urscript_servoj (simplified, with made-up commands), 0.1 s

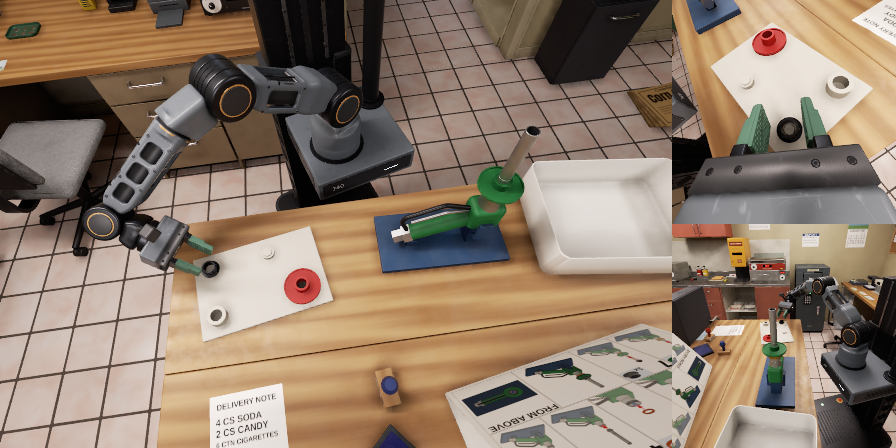R joints 73 49 70 50 100 48, 336 -421 71, 58 66 -47, 75 -66 1, 40. Torso joints 428. Base. Camera 730 -246 741, -46 15 -87, 39 92 -5
servoj([1.2754, 0.8507, 1.2299, 0.8706, 1.7504, 0.8424])
rq_move(146)
set_torso([0.428])
set_base([0.000, 0.000, 0.0000])

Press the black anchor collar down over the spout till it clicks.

servoj([1.2755, 0.8636, 1.2326, 0.8685, 1.7405, 0.8305])
set_base([0.000, 0.000, 0.0002])
